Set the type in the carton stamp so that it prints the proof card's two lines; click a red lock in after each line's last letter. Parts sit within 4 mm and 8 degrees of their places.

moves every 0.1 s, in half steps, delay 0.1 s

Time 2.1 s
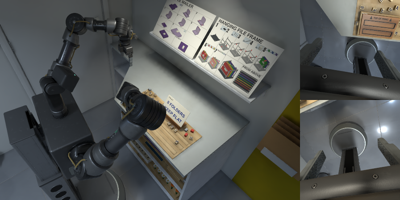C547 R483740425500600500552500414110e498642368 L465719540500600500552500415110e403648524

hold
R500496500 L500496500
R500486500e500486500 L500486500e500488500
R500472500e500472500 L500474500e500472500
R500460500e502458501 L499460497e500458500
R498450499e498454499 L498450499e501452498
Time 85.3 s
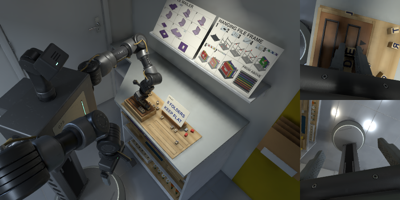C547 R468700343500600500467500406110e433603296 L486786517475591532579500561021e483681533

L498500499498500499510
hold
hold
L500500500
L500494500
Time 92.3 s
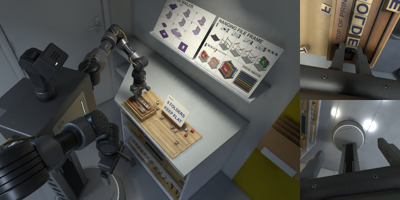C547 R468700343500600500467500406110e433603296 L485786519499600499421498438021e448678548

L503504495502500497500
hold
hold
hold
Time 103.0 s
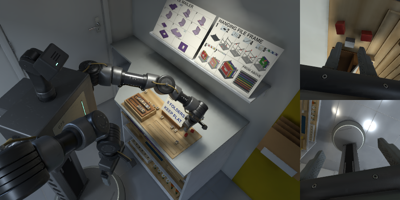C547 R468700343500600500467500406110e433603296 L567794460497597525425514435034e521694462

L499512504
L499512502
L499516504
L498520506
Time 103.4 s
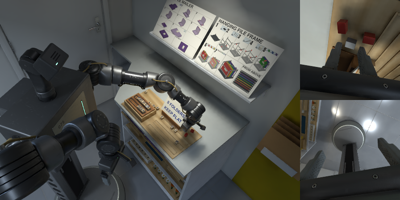C547 R468700343500600500467500406110e433603296 L567797461499596526427517434034e521696462

L498518506
L499512504
L501508503
L500504500500500500483
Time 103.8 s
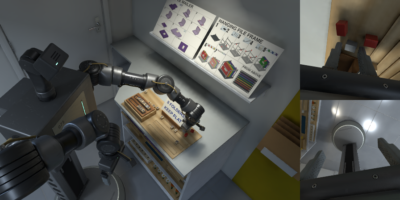C547 R468700343500600500467500406110e433603296 L567800462499596526427517434034e520699461

hold
hold
hold
hold
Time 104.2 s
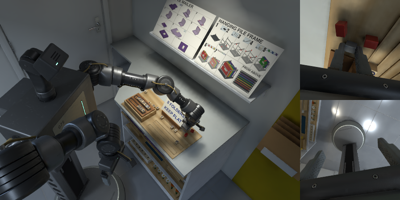C547 R468700343500600500467500406110e433603296 L567800462499596526427517434022e520699461

L500500500500500500493
L500500500500500500504
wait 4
L501484496
L499464490
L499426480
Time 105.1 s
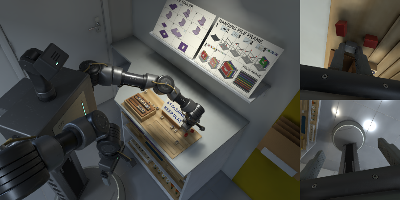C547 R468700343500600500467500406110e433603296 L567797461499596526427517434022e520696462

L489396473499500502500
L461384472497502505500e506406552
L428394478494502508500e496400567
Re502500501 L399410493494502508500e487404580
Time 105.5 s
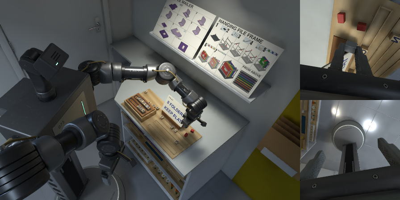C547 R468700343500600500467500406110e433602296 L560777456497597524426515434022e521679472

L383430506493502510500e478420584
L372446518492502512500e469444593
L368456527492502512500e464460589
L369464537493502510500e459460586
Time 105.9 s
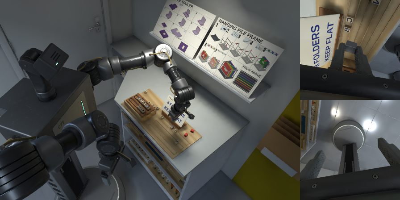C547 R468700343500600500467500406110e433602296 L536765459493598520424508435022e516666490

L369474545492502512500e453470589
L372484554492502512500e445490596
L376490563492502512500e437506597
L382500575492502512500e425518604
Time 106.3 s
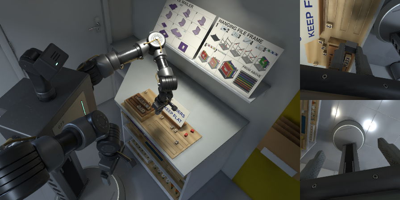C547 R468700343500600500467500406110e433602296 L512761469487598515423500437022e506663509

L387508586492502512500e411528607
L398518591493502510500e400542606
L408530597493502510500
L424546599494502508500
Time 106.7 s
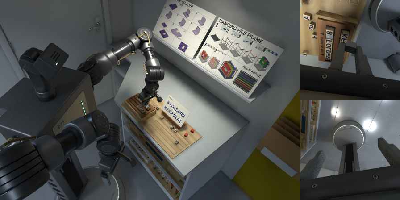C547 R468700343500600500467500406110e433603296 L492764487481598510422491438022e486670530

L439560594494502508500
L460566574
L478562548
L493544522
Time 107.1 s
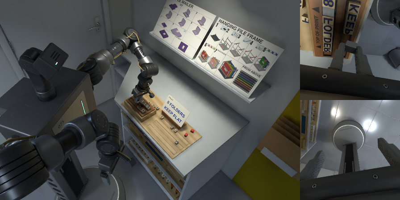C547 R468700344500600500467500406110e433602296 L483776503477597508422486439022e471678540

L500526507e499508497
Le499506497
hold
L498500499
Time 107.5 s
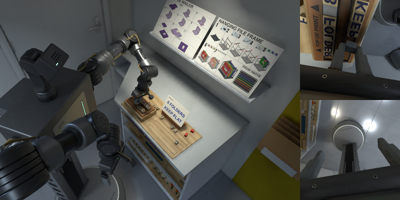C547 R468700343500600500467500406110e433602296 L483780504477597508422487439022e472679540

hold
hold
hold
L500498500
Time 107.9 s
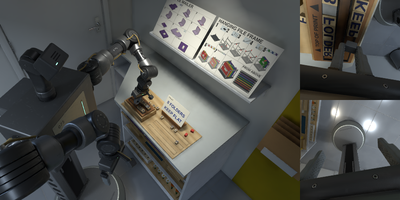C547 R468700343500600500467500406110e433603296 L482780503477597508422487439022e472679540

L500498500
hold
hold
hold
L499500497510502485500
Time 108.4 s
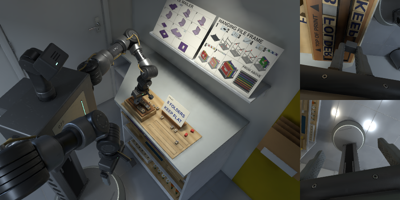C547 R468700343500600500467500406110e433603296 L483780503477597508422487439022e472679540

L498502496516504472500
L497514498514502476500
L498526499
L500526500e510510492
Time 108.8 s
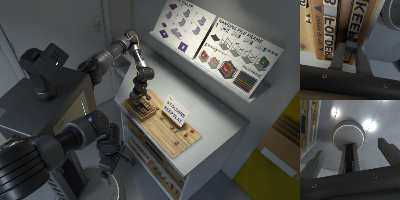C547 R468700343500600500467500406110e433603296 L482781503491598516420502439022e473680539

L503518499e505508496
L504510501e501506498
L506504499
L502504497506500492500
